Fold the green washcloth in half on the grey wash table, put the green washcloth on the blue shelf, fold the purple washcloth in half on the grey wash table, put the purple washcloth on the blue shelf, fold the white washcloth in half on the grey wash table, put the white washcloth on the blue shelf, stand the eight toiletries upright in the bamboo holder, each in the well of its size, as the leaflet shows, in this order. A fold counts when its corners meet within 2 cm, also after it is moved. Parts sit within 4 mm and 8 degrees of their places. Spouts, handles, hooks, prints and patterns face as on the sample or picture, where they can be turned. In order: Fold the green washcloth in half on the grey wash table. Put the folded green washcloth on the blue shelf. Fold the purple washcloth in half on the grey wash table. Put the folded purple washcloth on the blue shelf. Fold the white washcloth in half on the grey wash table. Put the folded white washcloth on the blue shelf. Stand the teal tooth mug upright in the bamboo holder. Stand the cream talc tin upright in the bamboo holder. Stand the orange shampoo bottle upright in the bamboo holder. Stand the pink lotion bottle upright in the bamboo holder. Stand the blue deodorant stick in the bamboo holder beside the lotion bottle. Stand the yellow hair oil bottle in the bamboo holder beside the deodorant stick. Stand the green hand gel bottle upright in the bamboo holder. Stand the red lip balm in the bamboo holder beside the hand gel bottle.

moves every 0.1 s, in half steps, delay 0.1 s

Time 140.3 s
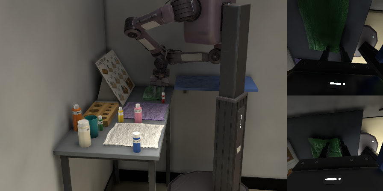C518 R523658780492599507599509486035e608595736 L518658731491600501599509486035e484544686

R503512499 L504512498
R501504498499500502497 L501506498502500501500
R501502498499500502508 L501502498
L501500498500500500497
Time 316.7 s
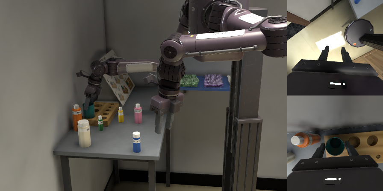C518 R422639648469595505516500599067e528587657 L511607499488598512571500570041e587525464

R500484502498500490496
R500490502497500486500
R499490502498500484496
R499492502498500484500
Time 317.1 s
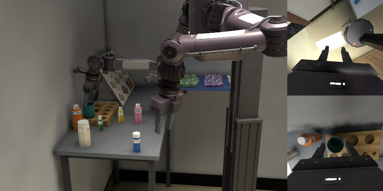C518 R421634648478598503516500599067e522585653 L511607499488598512571500570041e587525464

R500494502497500488500
R502498501498500492496
R502500501
R503504503500500500496
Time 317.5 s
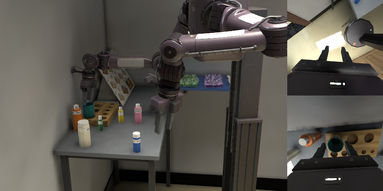C518 R421634648486599502515500599063e518583652 L511607499488598512571500570041e587525464

R503508503
R502508501
R502504501
hold
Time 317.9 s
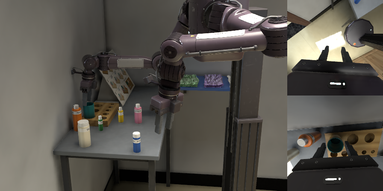C518 R421635648486599502515500599063e518583652 L511607499488598512571500570041e587525464

R500500502500500500496
hold
R502498501500500500496
hold
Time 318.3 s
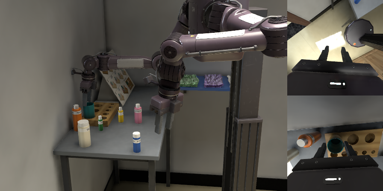C518 R421635648486599502515500599059e518582652 L511607499488598512571500570041e587525464

R502498501500500500496
hold
R502500501500500500495
hold
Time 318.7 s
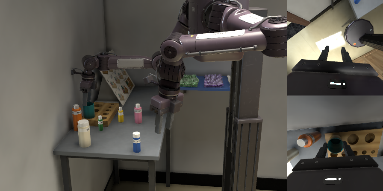C518 R421635648487599502515500599047e518582652 L511607499488598512571500570041e587525464

hold
R503498503
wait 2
R500502502
R500504502
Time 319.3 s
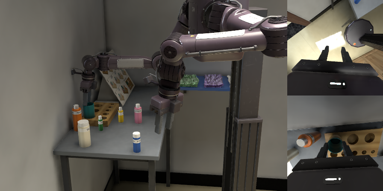C518 R421635648487599503515500599046e518582652 L511607499488598512571500570041e587525464

R500506502
R502508501
R502512501
R502514501
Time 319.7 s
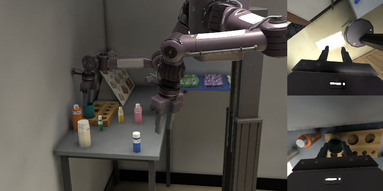C518 R421636648486599502515500599047e518582652 L511607499488598512571500570041e587525464

R502516501
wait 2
R502518501
R502520501
R502522501
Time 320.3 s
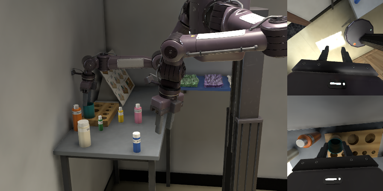C518 R421636648486599502515500599047e518582652 L511607499488598512571500570041e586525464

R500524502
hold
hold
R502520501
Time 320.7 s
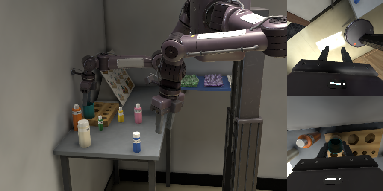C518 R421636648486599502515500599047e517582652 L512607499488598512571500570041e586525464

R503514503500500502500
R503504503
R503494503500500502503
R502482501501500504500
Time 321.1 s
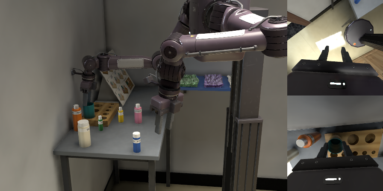C518 R421636648486599502515500599047e518582652 L511607499488599512571500570041e586525464

R504470501501500506500
R508468498501500506500
R509470496499500506504
R515472484499500506500
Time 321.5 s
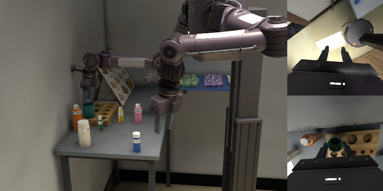C518 R421630648482598503515500599052e521584651 L511607499488598512571500570041e587525464

R520472471501500506503
R524470457502500508500
R528470448500500510503
R529474443500500510500
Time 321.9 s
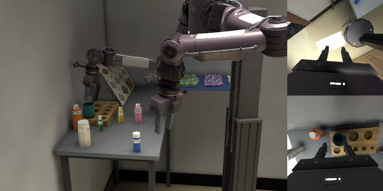C518 R425625642478597504515500599055e525587650 L511607499488599512571500570041e587525464

R525478440502500508500
R517488442501500506500
R509496442501500504504
R502504432499500504500
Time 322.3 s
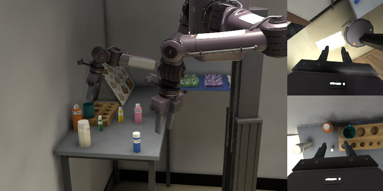C518 R430620628471596505516500599058e530589650 L511607499488598512571500570041e587525464

R497508420499500504500
R497514412
R494514407501500504503
R492516407
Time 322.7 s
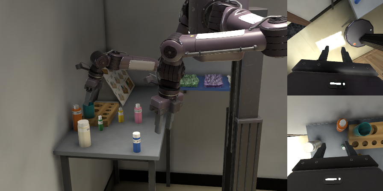C518 R429623608469595505516500599065e524586647 L511607499488599512571500570041e587525464

R491518412499500502500
R493516419499500502500
R494514432
R496508451499498502500
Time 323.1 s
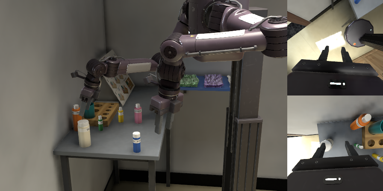C518 R427626591467594506516499599065e519582641 L511607499488598512571500570041e587525464

R499504471
R501502487
hold
hold
